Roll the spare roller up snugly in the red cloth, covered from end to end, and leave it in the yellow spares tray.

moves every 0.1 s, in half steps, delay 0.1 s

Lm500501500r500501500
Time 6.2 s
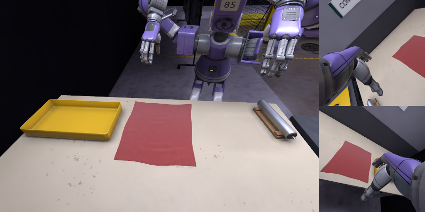C542 R491568415500600500465500406096t515488623i521606624m504606625r487607622e480533510 L574548350500600500535500594096t515512623i521394624m504394625r487393622e642542391

R496506508496500498500t500506501i500494501m500494500r500494500 L512512504500508500500t500494501i500506501m500506500r500506500
R489514522490502497500t500511501i500489501m500488500r500488500 L530528508500518500500t500489501i500511501m500512500r500512500
R479526537484502494500t500511501i500488501m500488500r500488500 L552550512500532500500t500488501i500512501m500512500r500512500
R473538546479502490500t500512500i500488500m500488500r500488500 L570566517500544500500t500487500i500512500m500512500r500512500
R475546542481500487500t500512500i500489500m500488500r500488500 L573568517500546500500t500494501i500503500m500501500r500506500
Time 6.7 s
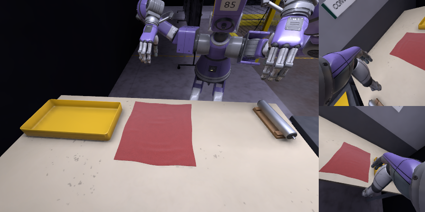C542 R488572420503600491464493407079t515500624i521593626m504594625r488594622e476543516 L582555352500600500550500586078t515500624i521407626m504407625r488406622e651548390

R482546527485498489500t500512500i500490500m500488500r500488500 L562560515503540500500t501480500i500510500m500505500r500505500
R489544515489496491500t500512500i500489500m500488500r500488500e468698430 L550550512503532500500t500498500i500503500
R491546511490496490500t500505500i500498500m500499500r500495500e496666435 L547546508502530499500t500490499i500506500m500505500e557534521
R493558500496494488500t500498500i500499500m500499500r500499500e511626460 L562558512500538500500t499507499i500498500m500502500
R502566482502492489500t500502500i500497500m500497500r500498500e516582474 L575572520500548500500
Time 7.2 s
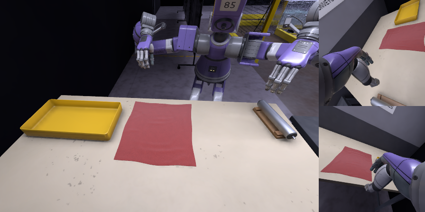C542 R485584425515596477465483408050t515515624i521579626m504580625r488578622e466593507 L597570356500600500577500564056t515486625i521416626m504413625r488413622e672563394

R514556464507492493500t500504500m500495500e505532479 L574574519502546499500
R521536456511494502500e490466492 L561566514503540500500
R522518458513498508500t501514498i500491499m500496499e480422499 L547556511503534500500
R521514463513502508500t500501500i500499500m500499500e483434480 L544554511500530500500
R521506463514504510500m500501500e490474434 L541560510500528500500
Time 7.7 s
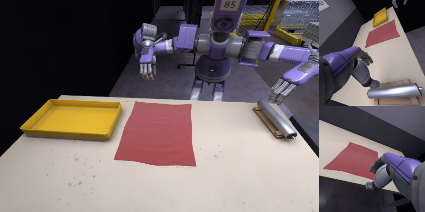C542 R489595416517598486470492405034t516524624i521571625m504574625r488576622e466595503 L613588360500600500595500532064t515493624i521414626m504414625r488413622e687573404

R525496463516504516500i500504500e499502393 L537566508502528499500
R528490463515506519500m500501500e504500390 L536568506502528499500
R524488471513506518500e509484408 L531558505500524500500
R518488480510506515500e507478437 L521544505500516500500
R510492490504504509500e504482468 L510522503500508500500
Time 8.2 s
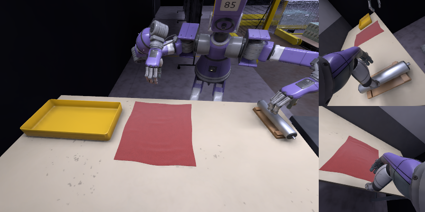C542 R495593407503600499466500406042t515519624i521575625m504576625r488576622e465591481 L623604362500600500600500509064t515493624i521414626m504414625r488413622e694578412

hold
R498500501500500500500
hold
R500500500 L500500500
L501506502
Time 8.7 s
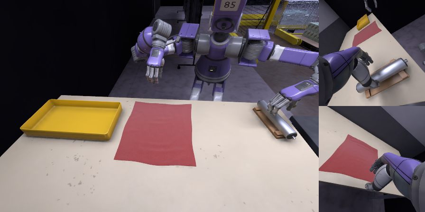C542 R495593407500600500465500406042t515518625i521575625m504576625r488576622e466589477 L623605362500600500600500507064t515493624i521414626m504414625r488413622e695579412

L505522504500502500500
L508538504t500495500i500503500m500504500r500504500
L505546504t500494500i500504500m500505500r500505500
L504546502m500505500r500505500
L501540502t500499500i500500499m500501500
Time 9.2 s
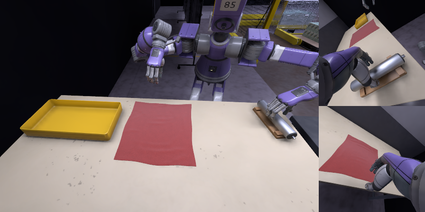C542 R495593407500600500465500406042t515518625i521575625m504576625r488576622e466589477 L624613363500600500600500506056t515488624i521417626m504418625r488417622e696580415

L500530500t501492500i500504500m500502500
L500516500t500499500i500502500m500501500
hold
L500500500
Lt500496500i500504500m500504500r500504500
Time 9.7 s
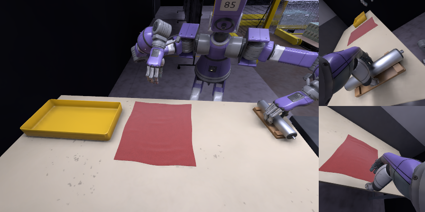C542 R495593407500600500465500406042t515518625i521575625m504576625r488576622e466589477 L625619363500600500600500506051t515486624i521420625m504420625r488419622e697581416

Li500505500m500505500r500505500
Li500505500m500505500r500505500
Lt500497500i500505500m500505500r500505500
Lt500497500i500505500m500505500r500505500
Lt500497500i500505500m500505500r500505500
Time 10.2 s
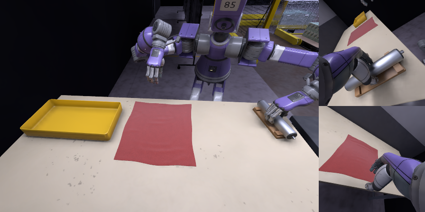C542 R495593407500600500465500406042t515518625i521575625m504576625r488576622e466589477 L625619363500600500600500506039t515481624i521427626m504427625r488426622e697581416

L500502500t500496500i500501500m500501500r500505500
Lt501490499i500506499m500503499r500502500
Lt502473492i500515496m500508497r500504499
Lt504459483i499524492m500513495r500507498
L500500500t504458482i499525491
Lt505458482i499526491m501515495
hold
Lt504458482
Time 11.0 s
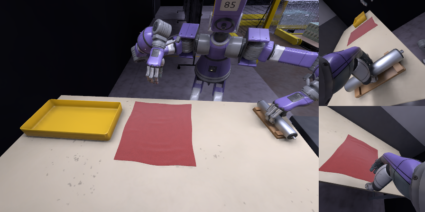C542 R495593407500600500465500406042t515518625i521575625m504576625r488576622e466589477 L625619363500600500600500506032t516477624i521430625m504430625r487429622e697581416

hold
hold
L498472501500496500500
L493448500500490500500
L463440504499478498500
L431450509499466498500
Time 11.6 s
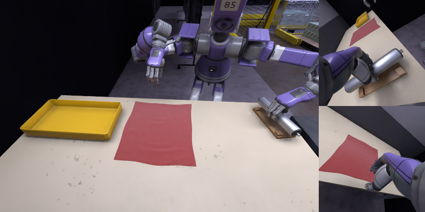C542 R495593407500600500465500406042t515518625i521575625m504576625r488576622e466589477 L623612363500600500599500511032t516477624i520430625m504430625r487430621e697580415

L400466514500458500500
L381478515500450500500e457492445
L373486518500446500500e437490431
L371484517498446501500e416488422
L371486517500446503500e395480420
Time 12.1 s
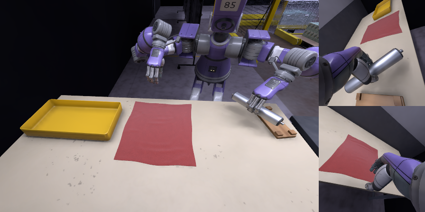C542 R495593407500600500465500406042t515518625i521575625m504576625r488576622e466589477 L595606367501600500586499550032t516477624i520430625m504430625r487430621e686578403

L371484517498446501500
L372486519498446501500t502458481m500513496
L373488518498446501500
L381488515500450500500e349470462
L397488513500456500500e364470480
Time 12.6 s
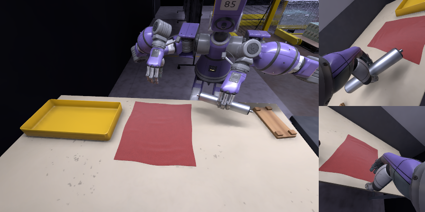C542 R495593407500600500465500406042t515518625i521575625m504576625r488576622e466589477 L562603371500600500553499585032t516477624i520430625m504430625r487430621e653573384

L431492509497470500500e408480494
L460494506498482501500e444488500
L483496504e474494501
Lt501458481r501506498e496496501
L500498500
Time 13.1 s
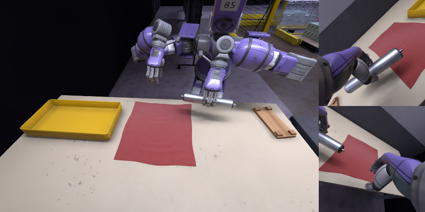C542 R495593407500600500465500406042t515518625i521575625m504576625r488576622e466589477 L548601373500600500534500594032t516477624i520430625m504430625r487430621e630568382

hold
hold
B500498501
B501494503
B502490504
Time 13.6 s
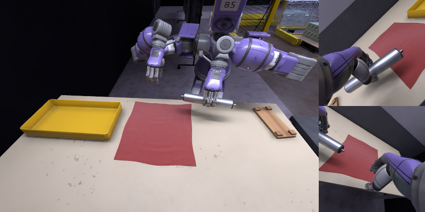C542 R495593407500600500465500406042t515518625i521575625m504576625r488576622e465589477 L548601373500600500535500594032t516477624i520430625m504430625r487430621e630568382

B504486506
Lt500458481r501506499 B505482508
B505478510
L498498501499500498500 B505475511
B506472513
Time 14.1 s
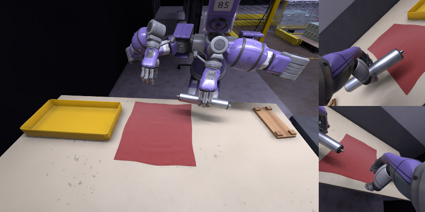C542 R488593405500600500468500405042t515518625i521575625m504576625r488576622e458589474 L542601373500600500532500595032t514477624i520430625m504430625r488429622e625568384

B507469514
B508467515
B508465516
B509463517
B509462517
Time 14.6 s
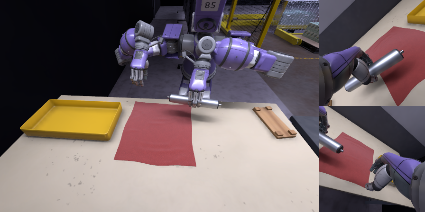C542 R476593401500600500473500404042t515518625i521575625m504576625r488576622e442589469 L532601373500600500527500596032t514477624i520430625m504430625r488429622e613568388

B509461518
B509461518
B509460518
B509461517
B509463516
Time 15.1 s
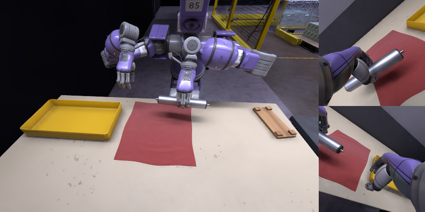C542 R461593396500600500479500402042t515518625i521575625m504576625r488576622e423589462 L518601371501600500520500598032t514477624i520430625m504430625r488429622e599568391

B509465516
L502498499 B508466516
B507469515
B506472513
B506474511
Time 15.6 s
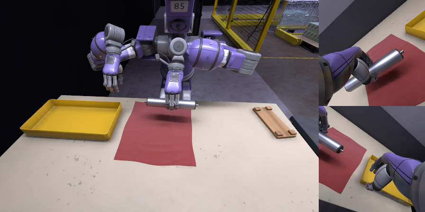C542 R449593391500600500485500401042t515518625i521575625m504576625r488576622e407589454 L507601369501600500515500599032t514477624i520430625m504430625r488429622e587568394

B505477510
B504482508
B503485507
B502490505
Lt503458481r500508498 B502494503
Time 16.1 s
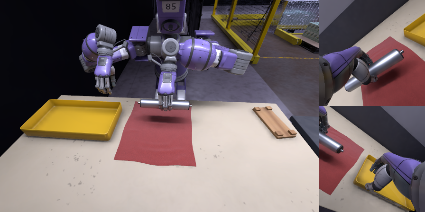C542 R442593388500600500488500401042t515518625i521575625m504576625r488576622e397589449 L501601368501600500512500599032t514477624i520430625m504430625r488429622e579568395

hold
hold
hold
hold
hold
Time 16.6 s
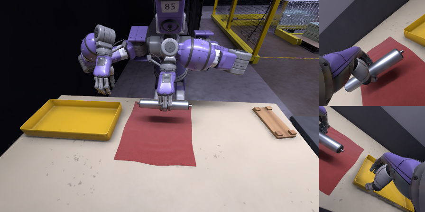C542 R441593387500600500488500401042t515518625i521575625m504576625r488576622e396589448 L501601368501600500511500599032t514477624i520430625m504430625r487429622e578568395

hold
L498502501
L492520503500504500500
L485542503500506500500
L482558503500508500500
L481560504500508500500
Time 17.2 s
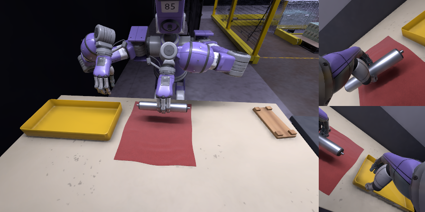C542 R441593387500600500488500401042t515518625i521575625m504576625r488576622e396589448 L499606368501600500514500599032t514477624i520430625m504430625r487429622e577571395

L486552505500506500500
L492538503
L498530501e500512500
L500528500t502467488i500520494m500511496r501506498e503510500
L500518500501502502500t500488498i500507499m500504499r500502500e506506501
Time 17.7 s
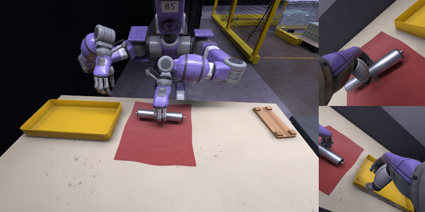C542 R441593387500600500488500401042t515518625i521575625m504576625r488576622e396589448 L496619368501600500518500598032t514477624i520430625m504430625r487429622e576578394

Lt500501500i500499500m500499500r500499500
L501500502500500500500i500499500m500498500r500498500
Lt499501499i500498500m500498500r500497500
Lt499501500i500498500m500498500r500497500
Lt499505500i500495500m500495500r500495500
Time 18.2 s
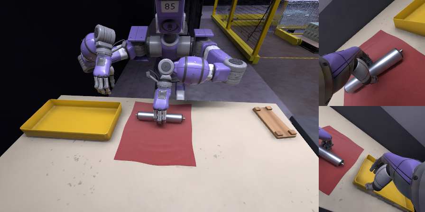C542 R441593387500600500488500401042t515518625i521575625m504576625r488576622e396589448 L496621369500600500518500598037t515480624i520427626m503428625r487427622e577578394

Lt500508500i500492500m500493500r500493500
Lt500505500i500494500m500495500r500496500
Li500499500
Lt500499500
hold
hold
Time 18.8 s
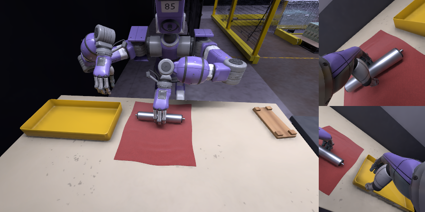C542 R441593387500600500488500401042t515518625i521575625m504576625r488576622e396589448 L496621369500600500518500598050t515486624i520421626m503421626r487421622e577578394

R518512505e498496501 L499474498
R537524511e502492496 L503450500t500497500i501503500m501503500r500503500
R555536515e503484493 L522442511t501496500m501502500
R566542517502500499500e505482487 L547452521500498500500t501485498i500508499m500505499
R574548519e515492472 L571474531500496500500t500499500i500502500m500501500
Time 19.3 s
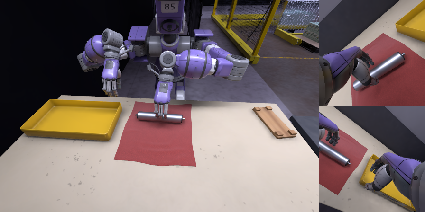C542 R450598390500600500488500401042t515518625i521575625m504576625r488576622e396588448 L499612370500600500518500598044t515482624i521424626m504423626r487423622e578574395

R573550517503502500500e520500462 L586496540502496499500t500502501i500499500m500501500
R561552514e522502465 L594508544503494498500
R547550508e518512473 L591510543t500502500
R538550502e514522478 L576522542503496500500
R532548500 L558536538
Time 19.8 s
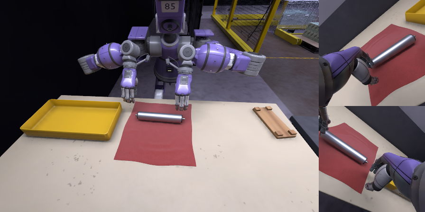C542 R466612393500600502487502401042t515518625i521575625m504576625r488576622e400588440 L522612380500600500514500599042t515481624i521425625m504425625r487424622e598574402

R526542499 L535542529502498499500
R519534499 L513542522
R509520499 L501526512
hold
hold
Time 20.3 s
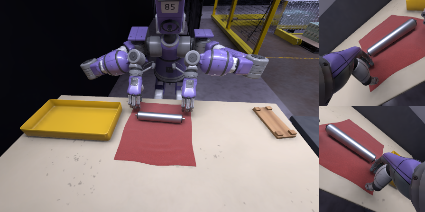C542 R471620393500600502487502401042t515518625i521575625m504576625r488576622e404593436 L528620386500600501513499599042t515482624i521425625m504425625r487424622e606579407

L500500500
L500502500
R498508501 L501508502
R498516501502498499500 L503516500
R497518500 L503518500500498500500
R497518500 L504518502
